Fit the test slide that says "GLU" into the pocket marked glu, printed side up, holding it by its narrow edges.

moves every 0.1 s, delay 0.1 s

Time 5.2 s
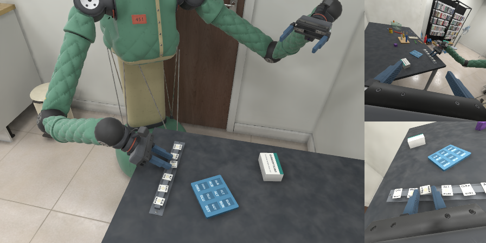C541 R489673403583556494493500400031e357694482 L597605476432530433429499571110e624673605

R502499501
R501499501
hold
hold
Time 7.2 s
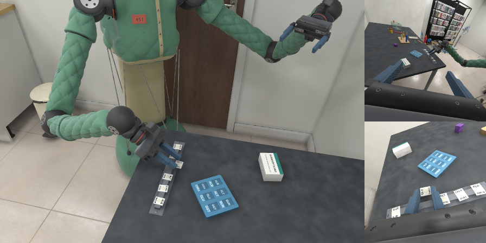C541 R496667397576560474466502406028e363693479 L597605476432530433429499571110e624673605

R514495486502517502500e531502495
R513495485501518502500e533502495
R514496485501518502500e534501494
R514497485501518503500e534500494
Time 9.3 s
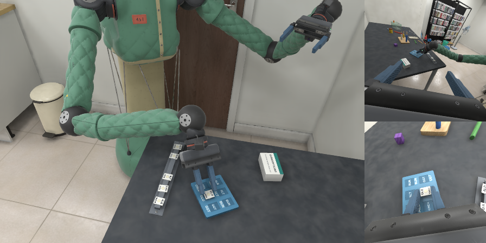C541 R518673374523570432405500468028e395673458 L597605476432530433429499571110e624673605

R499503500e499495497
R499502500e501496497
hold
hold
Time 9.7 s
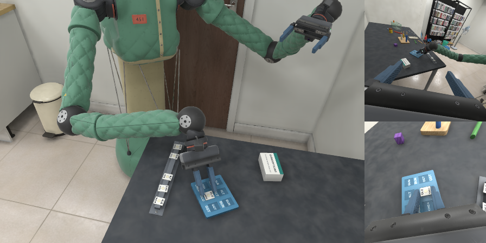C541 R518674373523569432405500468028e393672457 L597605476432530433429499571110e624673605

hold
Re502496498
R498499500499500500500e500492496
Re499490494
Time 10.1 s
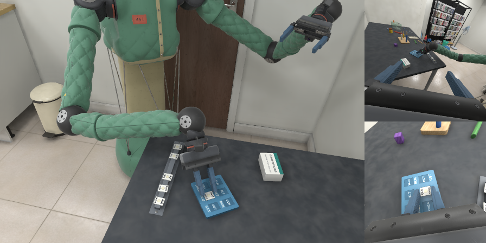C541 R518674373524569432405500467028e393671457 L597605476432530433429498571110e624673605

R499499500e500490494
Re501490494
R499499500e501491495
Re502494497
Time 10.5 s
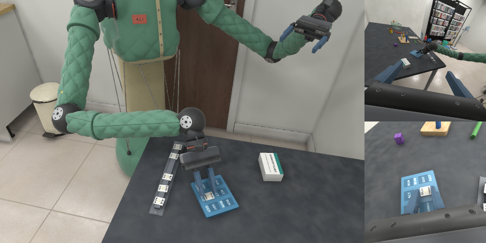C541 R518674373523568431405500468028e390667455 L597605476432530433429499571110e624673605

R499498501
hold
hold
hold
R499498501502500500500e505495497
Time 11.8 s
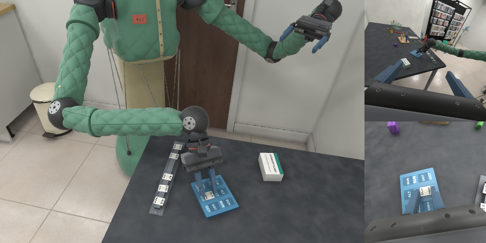C541 R518674373520580443406500467028e392658450 L597605476432530433429498571110e624673605

hold
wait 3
R499499500
R499499499
hold
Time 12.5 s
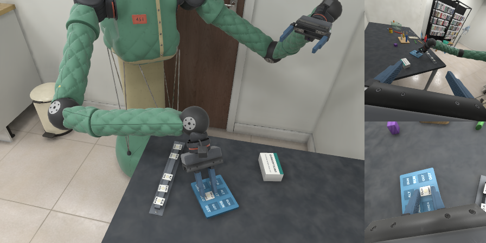C541 R518674373520580443406500467028e392658450 L597605476432530433429498571110e624673605

R499499500
hold
hold
hold
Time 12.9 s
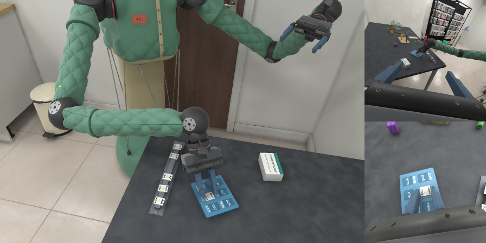C541 R518675373520580443406500467028e392658450 L597605476432530433429498571110e624673605

R499498501502500501500
R499497502505500502500
R499497501507500503500
R498497500507500503500
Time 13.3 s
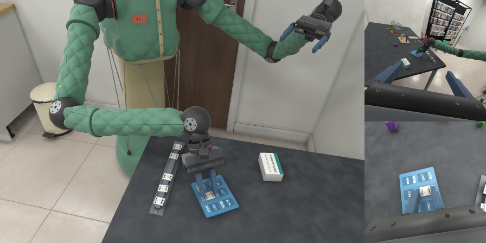C541 R518674373518583447406500467028e393657449 L597605476432530433429499571110e624673605

R499498500505500501500
hold
R498499501500500500500
hold
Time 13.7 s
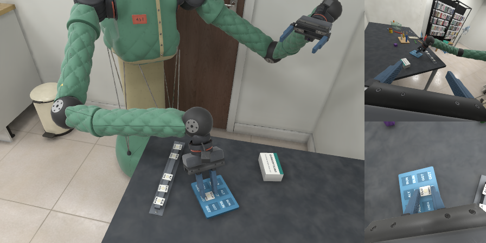C541 R518674373517586452406500467028e395655449 L597605476432530433429498571110e624673605

R499499501
hold
hold
R499498500
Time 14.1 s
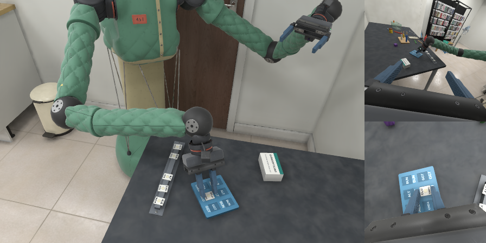C541 R518675373517586452406500467028e395655449 L597605476432530433429499571110e624673605

hold
hold
R499499500
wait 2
R499499501
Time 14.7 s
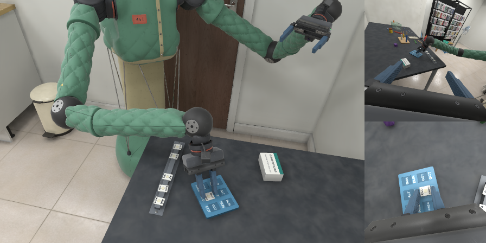C541 R518675373517586452406500467028e396655449 L597605476432530433429499571110e624673605

hold
hold
hold
R499498500500500500509
hold
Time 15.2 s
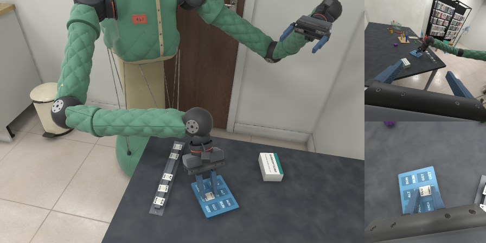C541 R518675373517586452406500467028e395655449 L597605476432530433429498571110e624673605

hold
hold
hold
hold
R499493501
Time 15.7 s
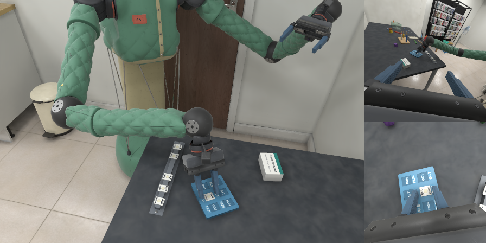C541 R518675372517586452406500467037e396655449 L597605476432530433429498571110e624673605

R498485502500500500511
R497472506
R495463510500500500522
R494457515
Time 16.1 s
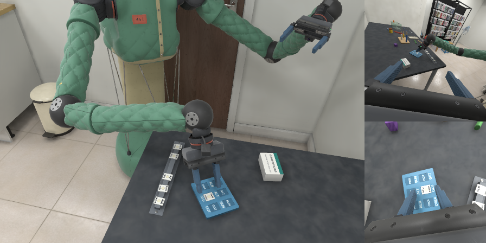C541 R518667374517586452406500467057e395653448 L597605476432530433429498571110e624673605

R492458520500500500511
R492466520
R492474516
R494482511
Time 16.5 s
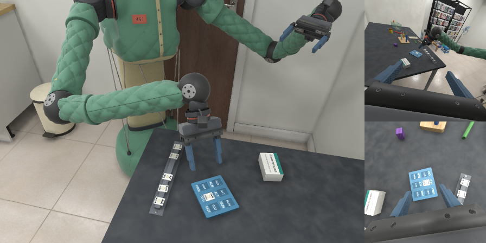C541 R515651382517586451406500467070e393647445 L597605476432530433429499571110e624673605

R497489507
R498495504
hold
hold
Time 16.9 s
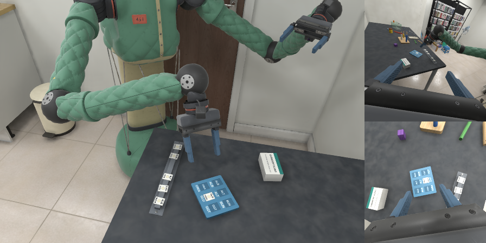C541 R514647384517586452406500467070e392645445 L597605476432530433429498571110e624673605

R499498501
hold
hold
hold
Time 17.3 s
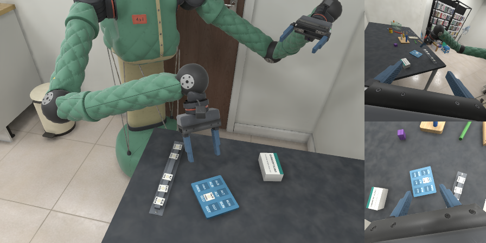C541 R514647384517586452406500467070e392645445 L597605476432530433429498571110e624673605

hold
hold
hold
hold
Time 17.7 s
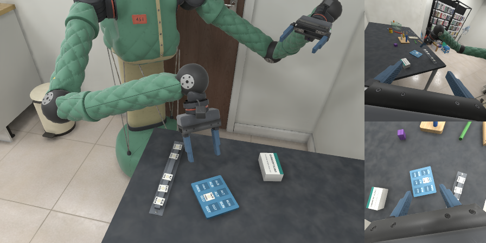C541 R514647384517586452406500467070e392645445 L597605476432530433429498571110e624673605

done
